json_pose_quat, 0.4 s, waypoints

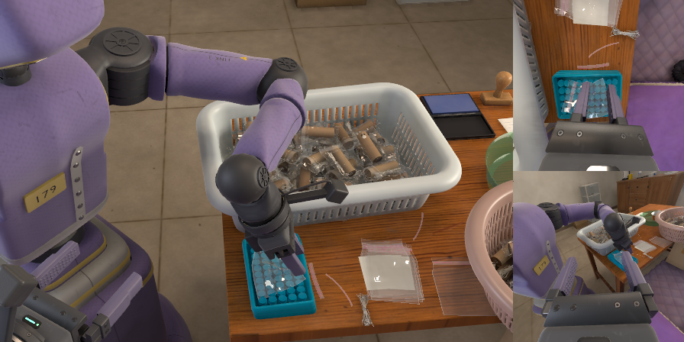R 353 -93 267, -21 98 -7, 98 21 -4, 68. L 414 169 71, 33 27 -90, 64 -77 0, 26. Camera 676 -238 707, -46 56 -69, 77 64 0
{"right": {"position": [0.353, -0.093, 0.267], "rotation": [0.540, -0.473, -0.558, -0.417], "gripper": 0.068}, "left": {"position": [0.414, 0.169, 0.071], "rotation": [0.073, -0.918, -0.331, -0.205], "gripper": 0.026}}

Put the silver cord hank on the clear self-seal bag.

{"left": {"position": [0.436, 0.178, 0.084], "rotation": [0.043, -0.955, -0.198, -0.216]}}
